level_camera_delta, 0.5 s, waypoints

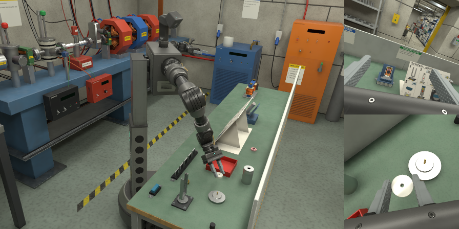R 297 914 1190, 40 72 -56, -82 1 -57, 39. L 289 525 2302, 85 7 -53, -51 -14 -85, 110. Base. Camera 1009, 2 44 90, 100 -5 0

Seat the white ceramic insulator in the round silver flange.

R472525437500512500490 L500500500 B500500500
